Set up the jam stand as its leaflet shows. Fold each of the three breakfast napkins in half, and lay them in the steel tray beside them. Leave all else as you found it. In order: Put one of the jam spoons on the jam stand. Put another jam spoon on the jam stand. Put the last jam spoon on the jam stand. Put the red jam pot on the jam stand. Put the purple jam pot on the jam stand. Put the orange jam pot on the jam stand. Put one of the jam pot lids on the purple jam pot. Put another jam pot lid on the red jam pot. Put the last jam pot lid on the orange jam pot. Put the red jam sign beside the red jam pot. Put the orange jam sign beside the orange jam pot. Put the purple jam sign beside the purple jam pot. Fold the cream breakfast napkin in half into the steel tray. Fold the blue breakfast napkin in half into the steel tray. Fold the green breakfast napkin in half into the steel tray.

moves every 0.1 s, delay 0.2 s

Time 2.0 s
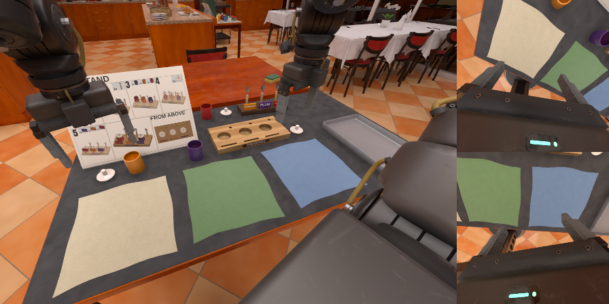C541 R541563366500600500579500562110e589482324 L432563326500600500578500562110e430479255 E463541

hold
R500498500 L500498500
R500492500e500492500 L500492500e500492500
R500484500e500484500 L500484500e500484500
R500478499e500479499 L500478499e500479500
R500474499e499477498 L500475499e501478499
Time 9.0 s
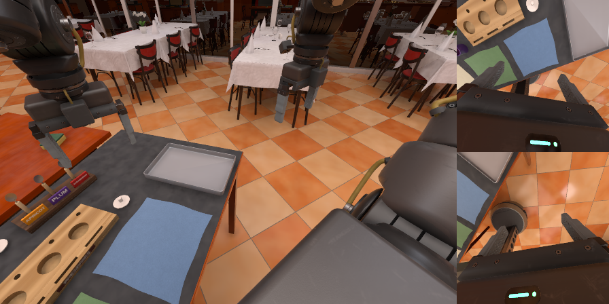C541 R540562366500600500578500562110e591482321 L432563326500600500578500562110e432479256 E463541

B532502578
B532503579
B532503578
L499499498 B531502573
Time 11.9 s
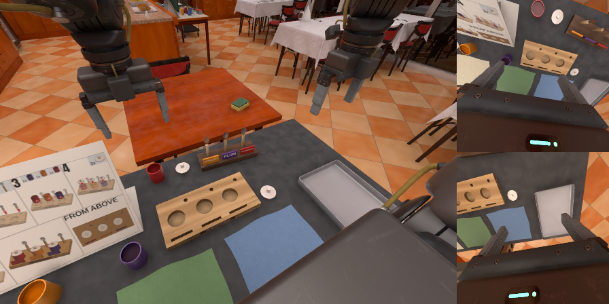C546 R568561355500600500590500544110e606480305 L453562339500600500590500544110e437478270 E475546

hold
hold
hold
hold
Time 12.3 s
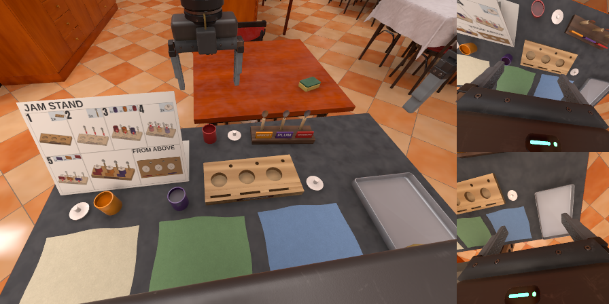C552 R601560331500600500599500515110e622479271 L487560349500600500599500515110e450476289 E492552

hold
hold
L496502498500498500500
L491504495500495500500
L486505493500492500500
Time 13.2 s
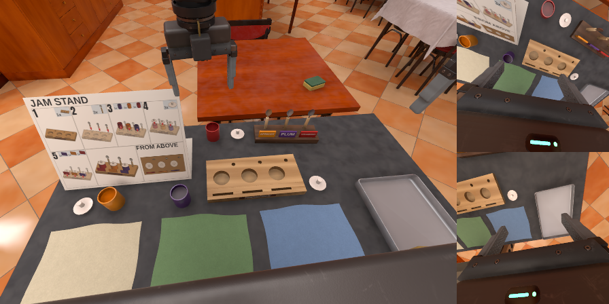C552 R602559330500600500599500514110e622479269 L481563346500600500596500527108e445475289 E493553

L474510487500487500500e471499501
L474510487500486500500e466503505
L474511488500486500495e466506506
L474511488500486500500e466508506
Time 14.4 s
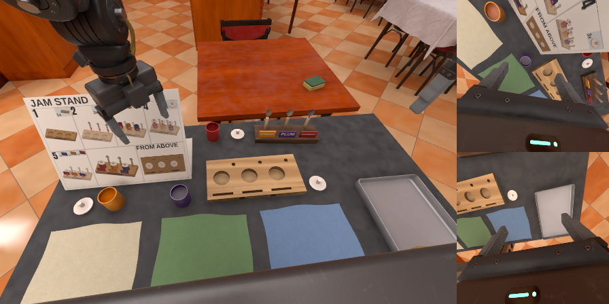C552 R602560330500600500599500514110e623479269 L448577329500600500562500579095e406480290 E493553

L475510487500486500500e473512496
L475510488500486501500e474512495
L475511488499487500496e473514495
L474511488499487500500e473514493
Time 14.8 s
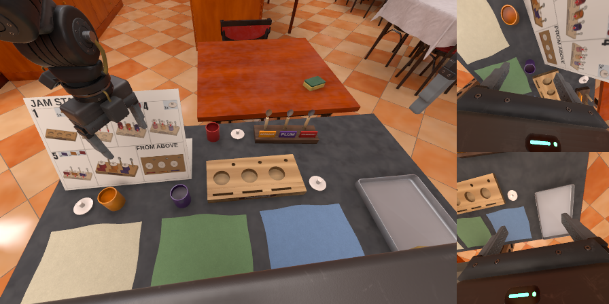C552 R602560330500600500599500514110e623479269 L437582323500600501544499590091e393485288 E493553

L474511488500486500500e473515492
L475511487500486500500e475514491
L475510487500486501496e474516490
L475510488500487501500
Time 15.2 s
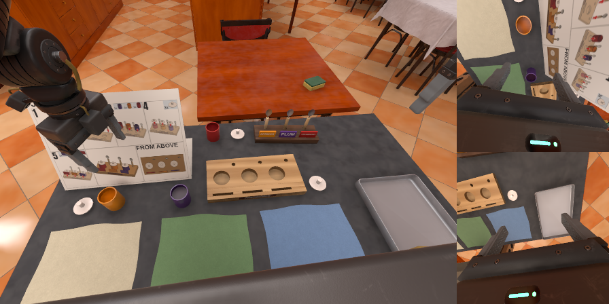C552 R602560330500600500599500514110e623479269 L426587318501600500524500597087e381491284 E493553

L476510489500487500500e476517488
L478509489500488500500e479515489
L480509490500490500500
L484507492500492500500
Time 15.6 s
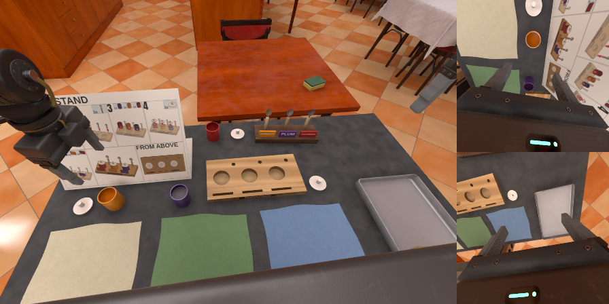C552 R602559330500600500599500514110e622479269 L414592312500600500502500600083e367500278 E493553

L488505494500493500497
L490504495500494501500
L493503496500496501500
L496502498500498500500
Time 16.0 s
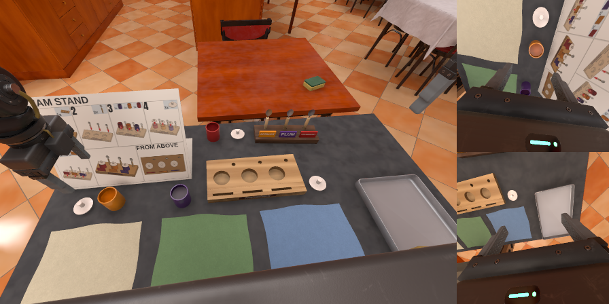C552 R602559330500600500599500514110e623479269 L409594309500600501491500600080e363503274 E493553

hold
hold
hold
hold
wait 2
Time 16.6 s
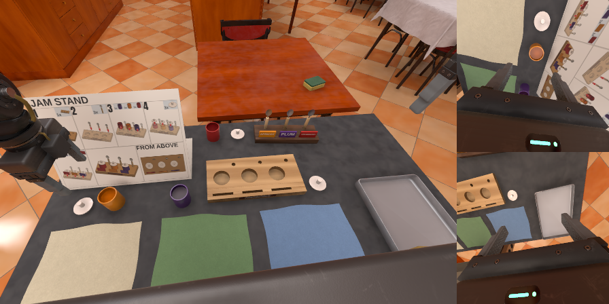C552 R602560330500600500599500514110e622479269 L407595308500600501489499599080e361504273 E493553

R502500500
R504500500501501502500
R507500500502501503500
R510501499503501504500
R512502499503502505500
R514503499504502506500e515512485
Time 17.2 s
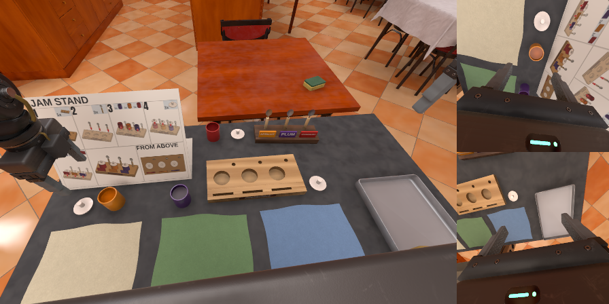C552 R604559330498600501599502513110e625480268 L407595308500600500489500599080e361504273 E493553

R516505499505502507500e517515483
R517507499505502508500e521521483
R518510500505502509500e523525483
R517513501506502510500e523529484
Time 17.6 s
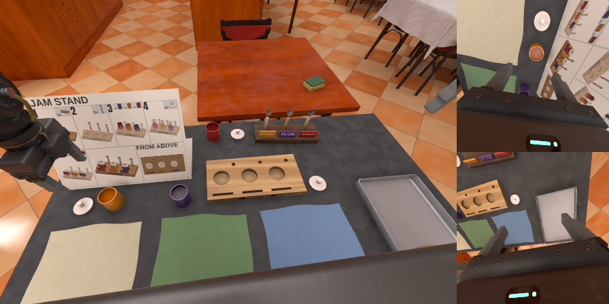C552 R610561329488599507599511511110e632486261 L407595308500600500489500599080e361504273 E493553

R515517502506501511500
R512520503506500512500
R509523506507499512500
R505525509507498512500
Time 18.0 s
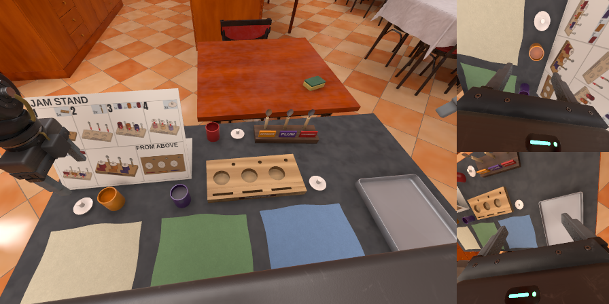C552 R617567330473595516596526510110e643499255 L407595308500600501489500599080e361504273 E493553

R500528512507496512500e519547501
R494531516507495512500e517551507
R487531520507493511500e513550514
R479530523507491511500e509548521
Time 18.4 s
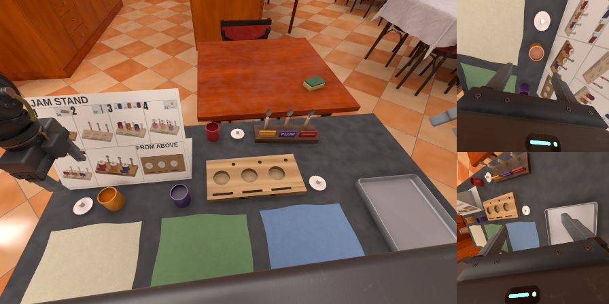C552 R619578334454586524589543517110e652519253 L407595308500600501489499599080e361504273 E493553

R472529527508490510500e505547527
R465526530508489508500e500541533
R459521532508487507500e495536539
R453519533509485505500e491531544
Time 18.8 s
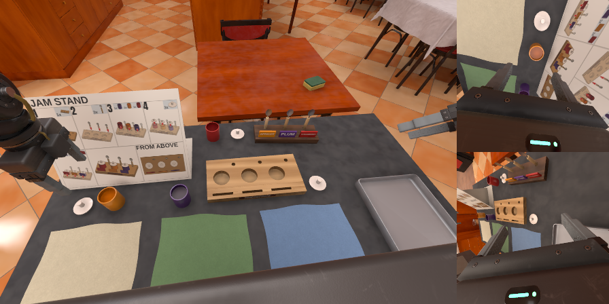C552 R610592344437573525577555533110e656541262 L407595308500600501489499599080e361504273 E493553

R450513534510484503500e487520548
R447507533510483501500e482513552
R446503531510483498500e477506551
R444502530510482496500e472496554
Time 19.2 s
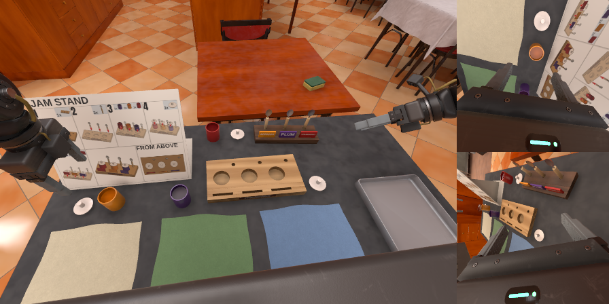C552 R590600358426565519562555557110e651554282 L407595308500600501489499599080e361504273 E493553

R442502528509481495500e466489556
R444503524507482493500e461488554
R448504520506483492500e459485550
R454504517505484491500e457477544
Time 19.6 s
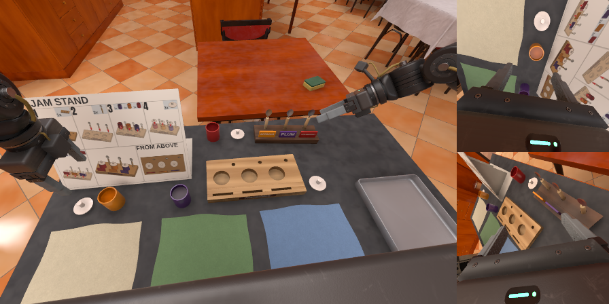C552 R565601371425566507544542579110e639553306 L407595308500600501489499599080e361504273 E493553

R459503515505485489500e454475540
R465502511505486487500e455473533
R471502508505486486500e455471527
R480501507505487484500e454470522
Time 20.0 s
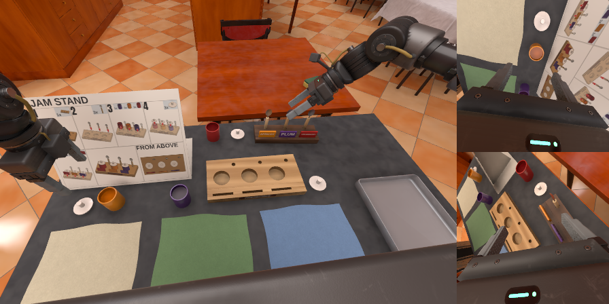C552 R544603378435576494528530591110e619545326 L407595308500600501489499599080e361504273 E493553

R487499506504488483500e455469517
R493497505504490483500e458470512
R497494506505491483500e461472508
R500491507505492484500e462473505
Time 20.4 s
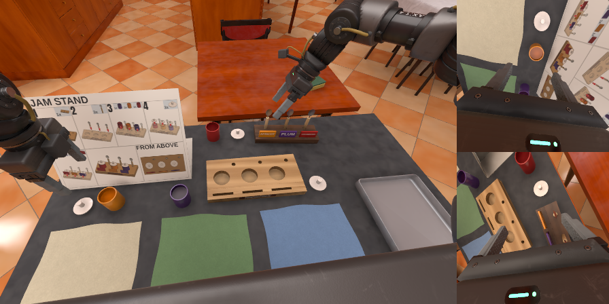C552 R535603381456589489514519597110e598531335 L407595308500600501489499599080e361504273 E493553

R502489507505494486500e466477503
R503488507505495487500e470478500
R504488507504496488500e472481499
R504487507504497489500e476484498
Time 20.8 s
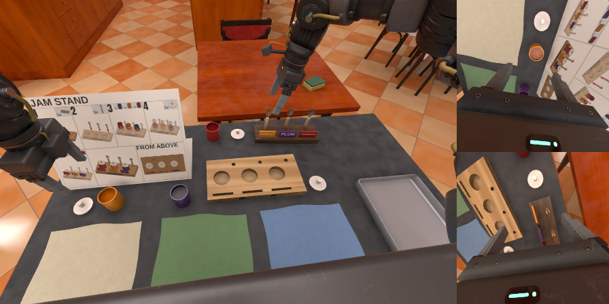C552 R534600384479597492505509599110e582520337 L407595308500600500489500599080e361504273 E493553

R503488506504497491500e481486497
R503491504503498493500e485489497
R503493503502498495500
R502496502
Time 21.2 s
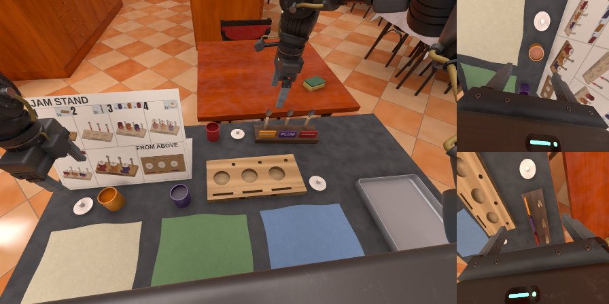C552 R536594388497600499500501600110e571511336 L407595308500600501489499599080e361504273 E493553

R501498501500500499500
hold
hold
R498507502500500500483
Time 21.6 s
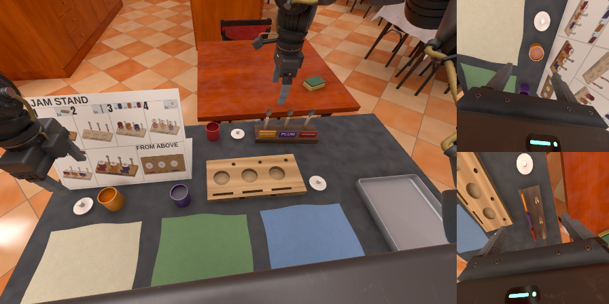C552 R536592389500600500499500600110e569510336 L407595308500600501489499599080e361504273 E493553

R497515504500500500460
R496523506500500500460
R496528507500500500460
R496531507500500500460
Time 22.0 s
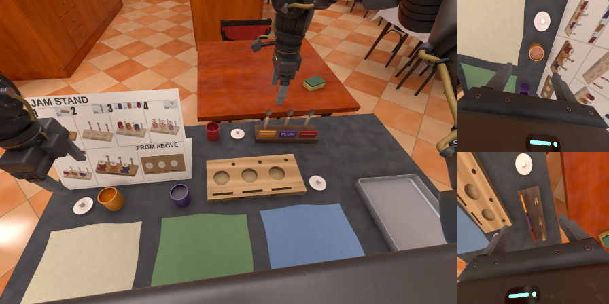C552 R536595390500600500499500600092e567512337 L407595308500600501489499599080e361504273 E493553

R496531506501500500471
R498531503
R499532502
R500532501
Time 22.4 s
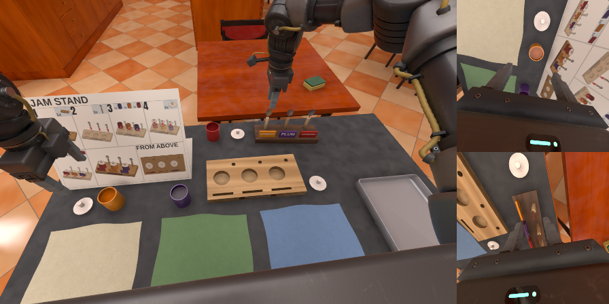C552 R534609392500600500499500600034e565522340 L407595308500600501489499599080e361504273 E493553

R499531500
R500527500
R500523500
R500518500
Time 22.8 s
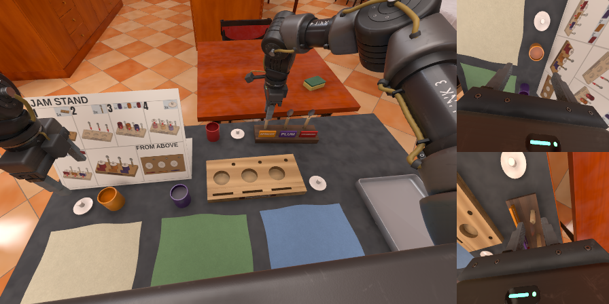C552 R533623393500600500499500600034e564531343 L407595308500600501489499599080e361504273 E493553

R500513499
R500506500
R500502500
hold
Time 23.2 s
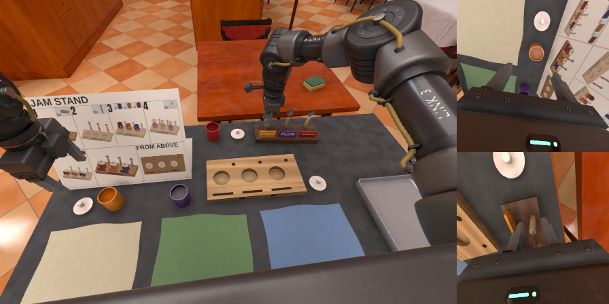C552 R533631393500600500499500600034e564537344 L407595308500600501489499599080e361504273 E493553

hold
R500499500500500500496
hold
hold
R500500500500500500496
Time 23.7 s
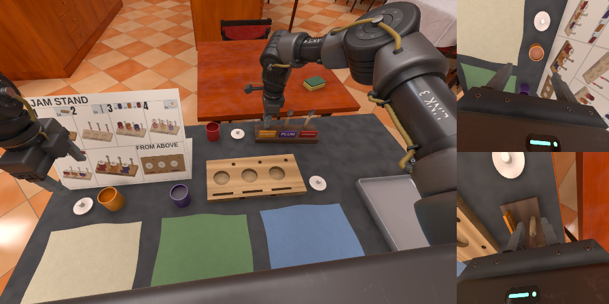C552 R533632393500600500499500600034e564537344 L407595308500600501489499599080e361504273 E493553

hold
R500500500500500500496
hold
R500500500500500500496
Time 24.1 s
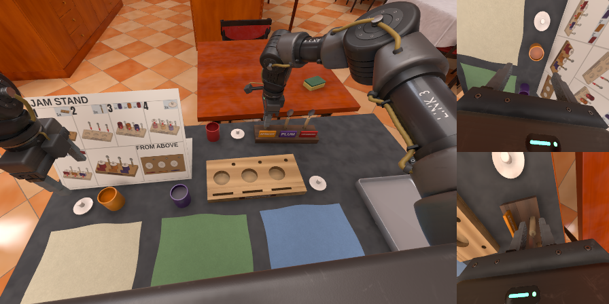C552 R533632393500600500499500600026e564537344 L407595308500600501489499599080e361504273 E493553

hold
R500500499500500500496
hold
R500499500500500500496
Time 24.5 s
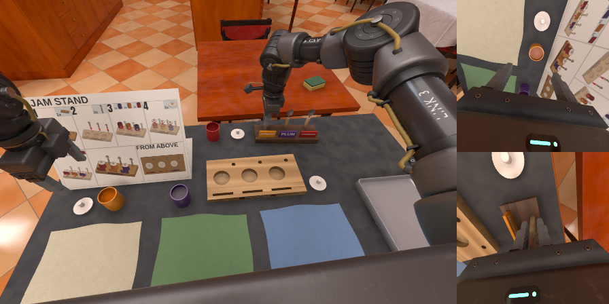C552 R533632393500600500499500600018e564537344 L407595308500600501489499599080e361504273 E493553

hold
R500500500500500500497
hold
hold
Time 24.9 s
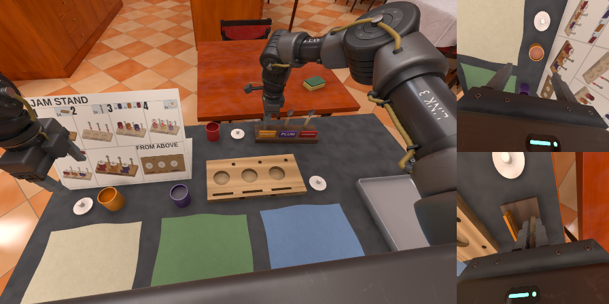C552 R533632393500600500499500600011e564537344 L407595308500600501489499599080e361504273 E493553

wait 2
R500492500
R500484500
R501476500
R500471499
R496469495
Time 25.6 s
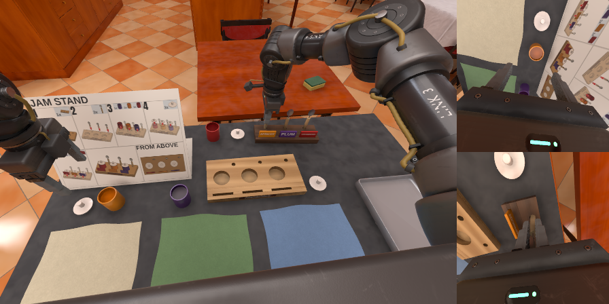C552 R533628393500600500499500600011e564535343 L407595308500600500489500599080e361504273 E493553

R492472489500499500500
R485483479500498500500
R479494470499498500500
R475500466499498500500
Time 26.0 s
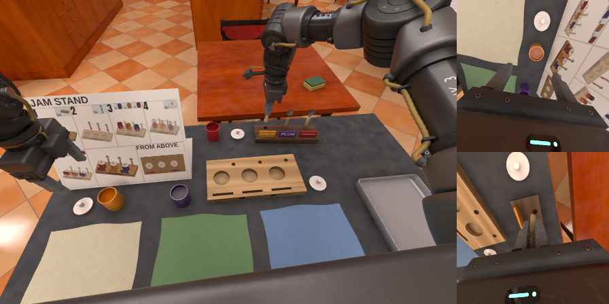C552 R532616390500600501498499600011e566526342 L407595308500600500489500599080e361504273 E493553

R474502465500498500500
R474502465500498500500
R475502465499498500500
R474502465499497500500
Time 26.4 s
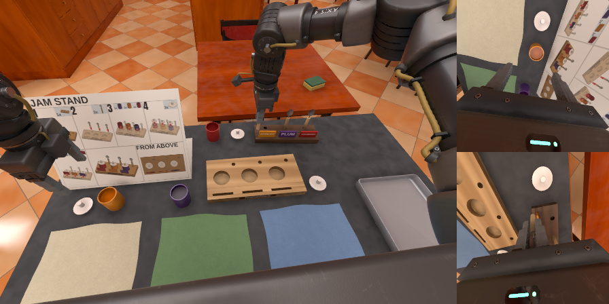C552 R521614376500600501495499600011e568524341 L407595308500600500489500599080e361504273 E493553

R474502465e488498500
R475502465500498501500e486498500
R475502467500498501500
R480506472499498500500
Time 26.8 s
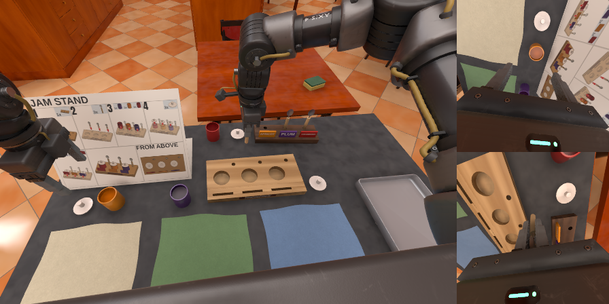C552 R510615361501600500492500600011e564523341 L407595308500600500489500599080e361504273 E493553

R486510480499498500500
R491515489
R496517496
R500516499
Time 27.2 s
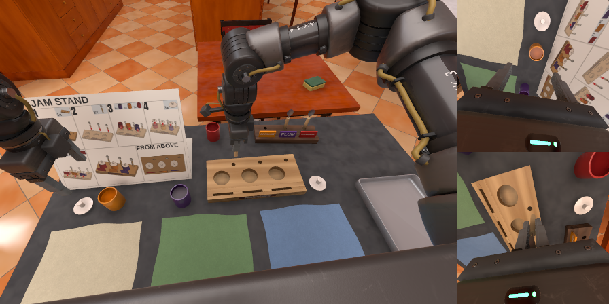C552 R502618348500600500489500599011e558525341 L407595308500600501489499599080e361504273 E493553

R501512500
R501507500
hold
hold
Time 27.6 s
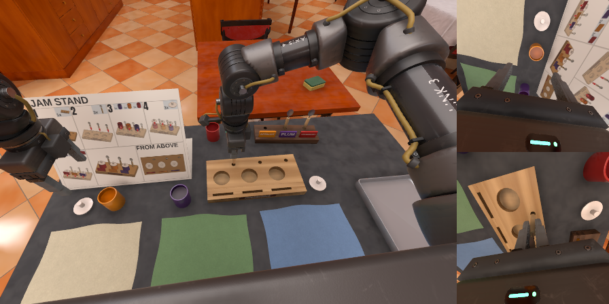C552 R501625347500600500488500599011e556530342 L407595308500600501489500599080e361504273 E493553

hold
R499503499
R499506499
R500507500
R500507500
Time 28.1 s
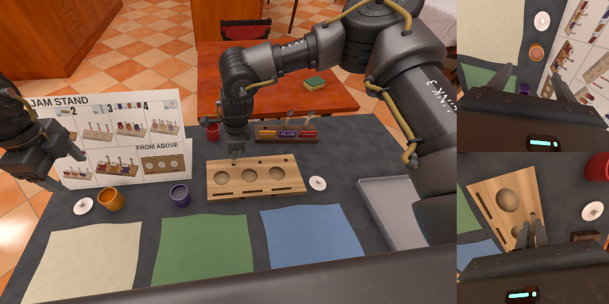C552 R501626347500600500488500599011e556531342 L407595308500600501489499599080e361504273 E493553

R500507500
R500507500
R500507500
R500506500
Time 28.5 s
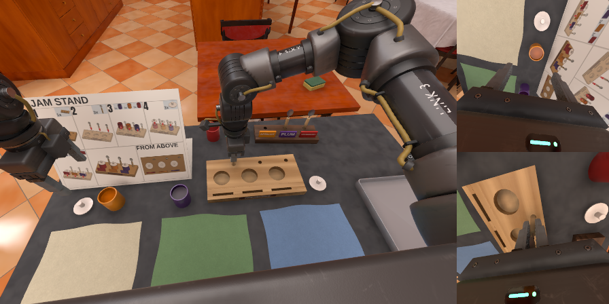C552 R501629347500600500488500599011e556533343 L407595308500600501489499599080e361504273 E493553

R500504500
hold
hold
R500501500
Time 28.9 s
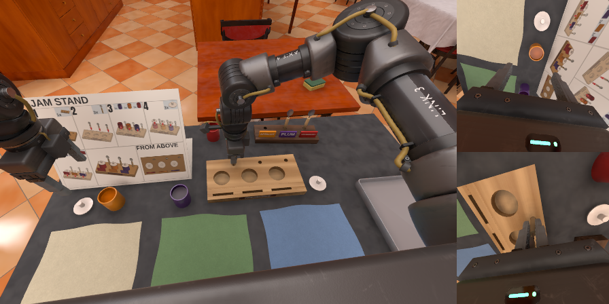C552 R501632347500600500488500599011e555535343 L407595308500600501489499599080e361504273 E493553

R500502500
hold
hold
R500503500500500500521
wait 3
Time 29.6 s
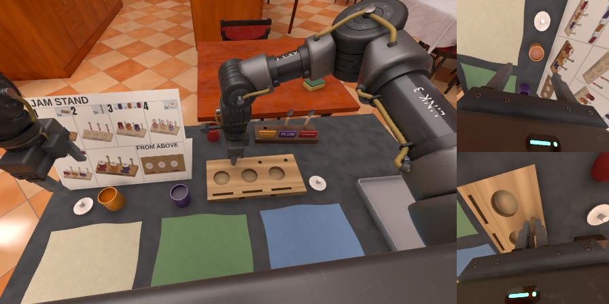C552 R501632347500600500488500599018e555535343 L407595308500600501489499599080e361504273 E493553

R501499500
hold
hold
hold
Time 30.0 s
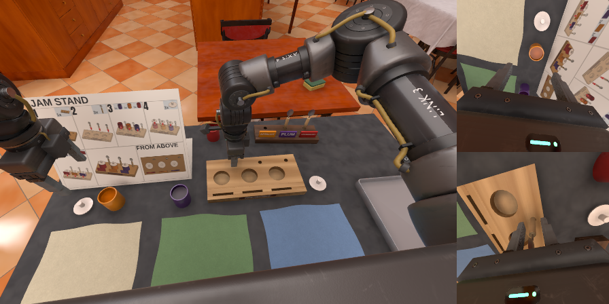C552 R501633347500600500488500599032e555536343 L407595308500600501489499599080e361504273 E493553

hold
R500493500
R500485500e501487498
R500477499e500479496
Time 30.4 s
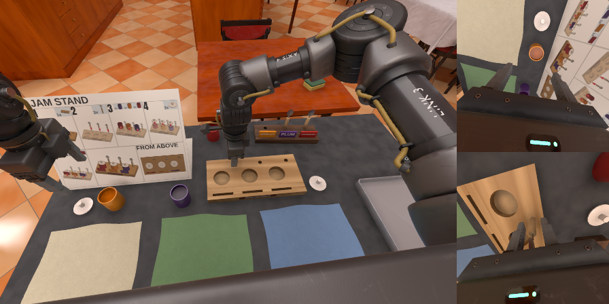C552 R501631347500600500488500599032e555535343 L407595308500600501489500599080e361504273 E493553

R500471499e502477495
R500465500
R500461500
R503462502
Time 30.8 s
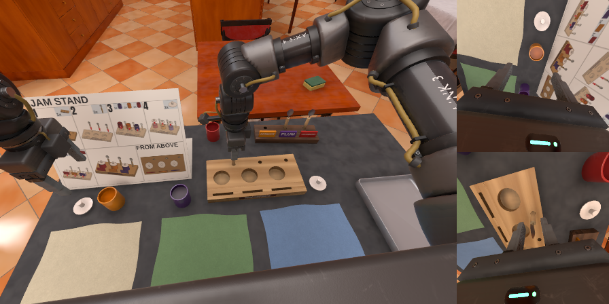C552 R501621347500600500488500599032e556528342 L407595308500600501489500599080e361504273 E493553

R507467505
R515478513500501500500
R523488520500502500500e517484494
R530496524e518486494
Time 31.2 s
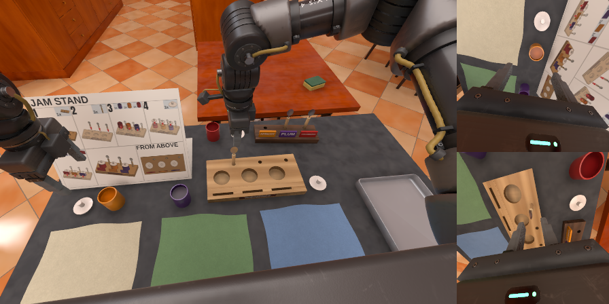C552 R503605349500600500488500599032e560517339 L407595308500600501489499599080e362504273 E493553

R532498527500501500500e520495497
R532500527500502500500e520500498
R533500527500502500500
R533500527500502500500
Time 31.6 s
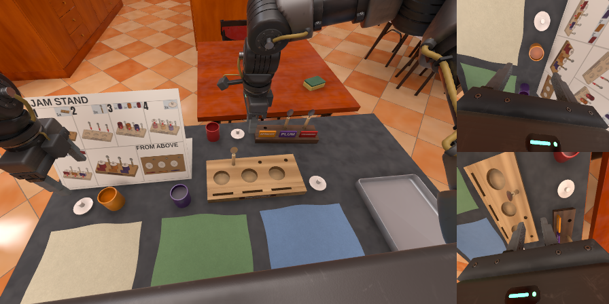C552 R515604360500600500491500600032e568513337 L407595308500600501489499599080e361504273 E493553

R533500528
R532500527500502499500
R532500527
R532500527501502500500
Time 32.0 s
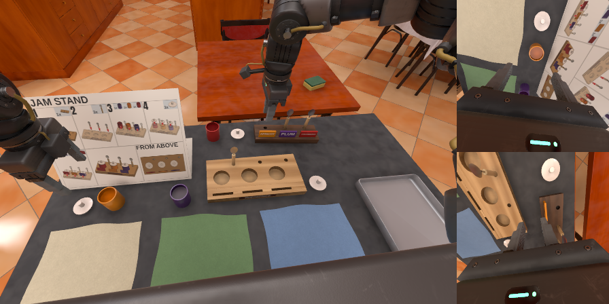C552 R530603372500600499494501600032e576514337 L407595308500600501489499599080e361504273 E493553

R533500527501502500500
R532501526501502500500
R530503525500502500500
R524510521
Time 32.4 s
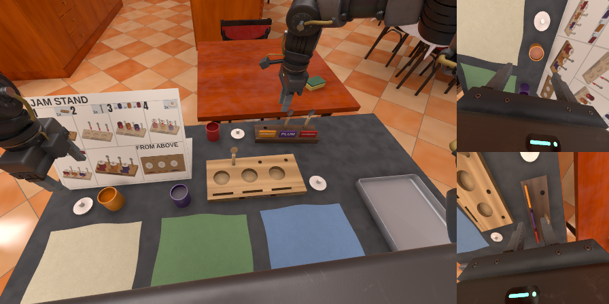C552 R544604385500600500497500600032e579516337 L407595308500600501489499599080e361504273 E493553

R516519515
R508529508
R504535502501501499500
R501535500
